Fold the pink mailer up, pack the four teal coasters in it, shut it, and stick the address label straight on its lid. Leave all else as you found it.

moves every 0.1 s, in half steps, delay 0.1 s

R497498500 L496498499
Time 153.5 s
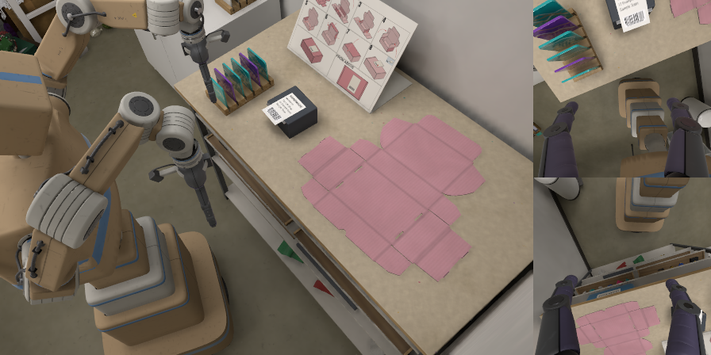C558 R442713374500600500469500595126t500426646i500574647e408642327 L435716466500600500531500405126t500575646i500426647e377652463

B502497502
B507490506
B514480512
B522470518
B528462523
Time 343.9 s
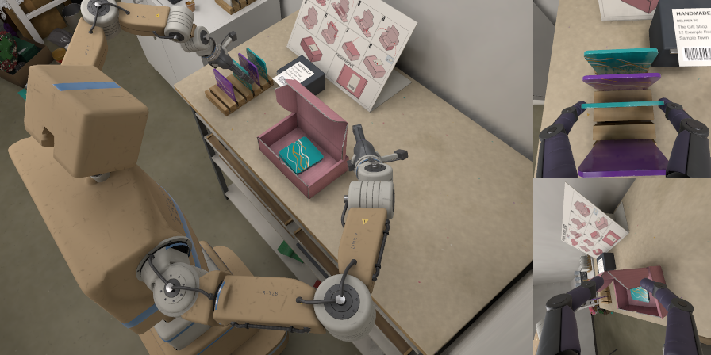C558 R533722409498558582517581443053t500465646i500535646e513682298 L449758515539587531563500423103t500560646i500440646e370678490

Lt500498500i500506500
Lt500498500i500506500
Lt500500501i500503501
Lt500495501i500508501
Lt500491501i500513501
Lt500490501i500514501
L499492499t500489501i500516501
L499462499
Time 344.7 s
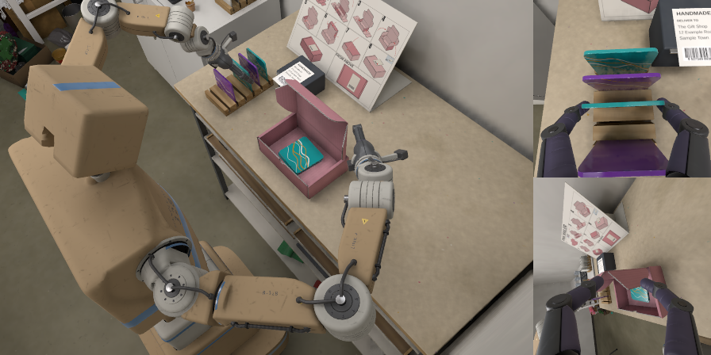C558 R533722409498558582517581443053t500465646i500535646e513682298 L449758515539587531563500423097t500558646i500445647e370678490

L499428499
L497410497i500515500
L497408497
L499408499e505452480
L499414499
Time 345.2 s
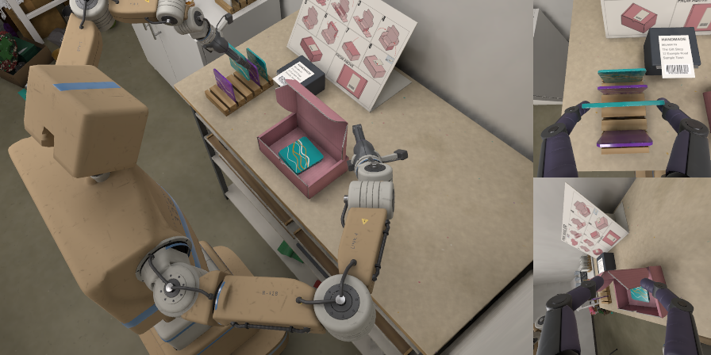C558 R533722409498558582517581443053t500465646i500535646e513682298 L448740515539587531563500422097t500558646i500445647e368670488

L499446499
hold
hold
hold
hold
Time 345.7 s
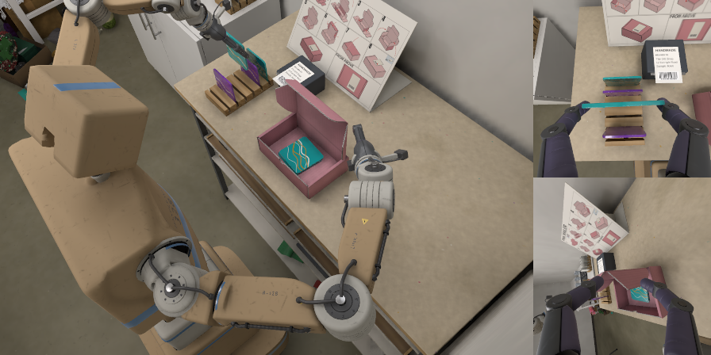C558 R533722409498558582517581443053t500465646i500535646e513682298 L449731516539587531563500423097t500558646i500445647e368664486

hold
L509498454500504500500
L519498413500506500500
L527498392501508501500
L528498391499508501500
L530500392497508503500
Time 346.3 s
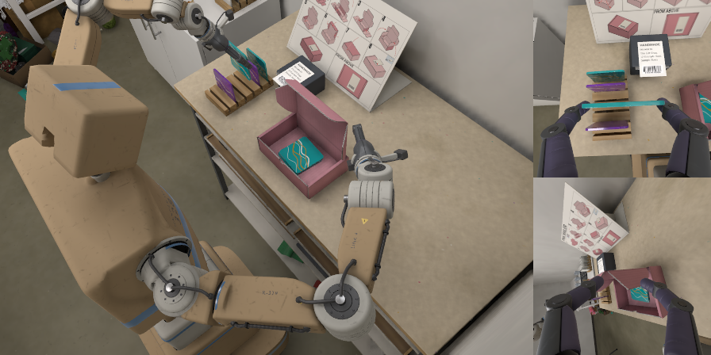C558 R533722409498558582517581443053t500465646i500535646e513682298 L452731502540587531560500420097t500558646i500445647e372662484

L530500395499508501500
L533502395499508501500
L534502396e563482457
L541502400
L549502404499502501500
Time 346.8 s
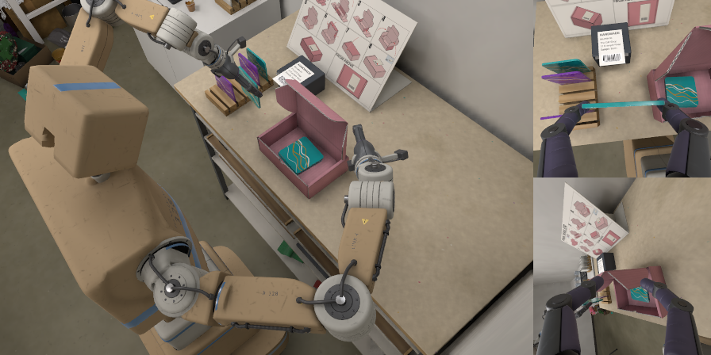C558 R533722409498558582517581443053t500465646i500535646e513682298 L462732474540588527555501417097t500558646i500445647e386658476

L556504408
L557506409
L555510409497500500500
L550516411
L544534416
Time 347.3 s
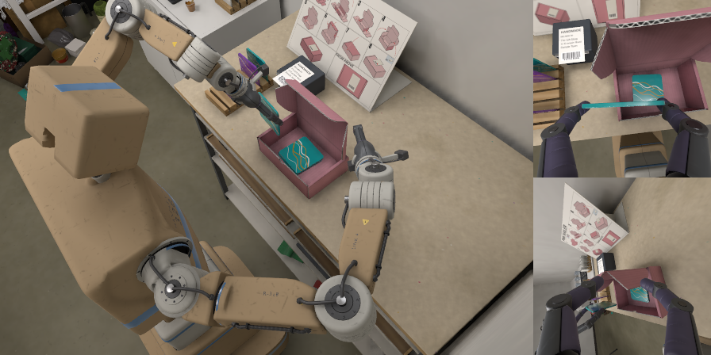C558 R533722408498558582517581443053t500465646i500535646e513682298 L477734450539588526555501417097t500558646i500445647e406657458

L534554426
L519576452
L507590480
L506574500
L512542511
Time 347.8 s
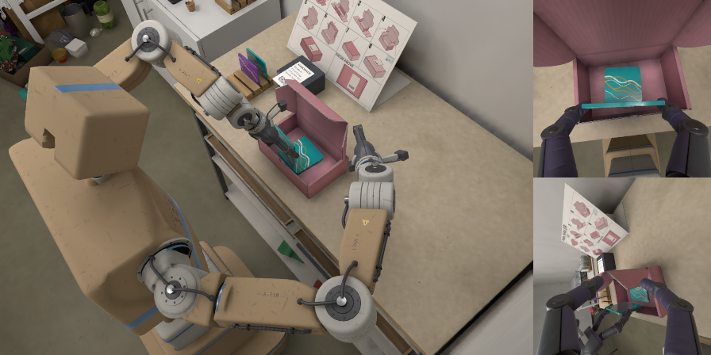C558 R533722408498558582517581444053t500465646i500535646e513682298 L485750434538589526555500417097t500558646i500445647e419668446

L522520517
L531512522
L535514526
L534522525
L529530521
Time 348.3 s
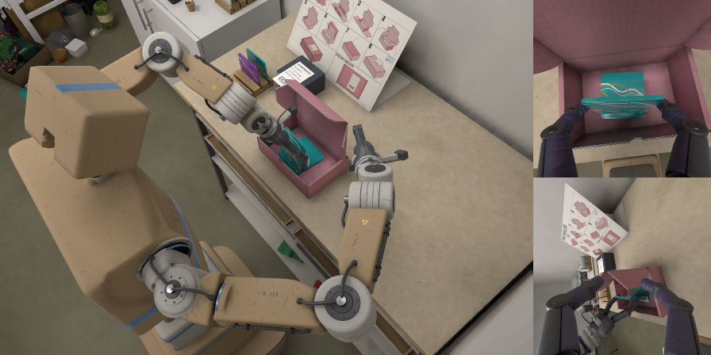C558 R533722408498558582517581444053t500465646i500535646e513682298 L492758439539588526555500417097t500558646i500445646e422675445

L524534519
L519536517
L513540512e512550492
L509544508e510554495
Re502504504 L503542505t500493501i500512501e507550495
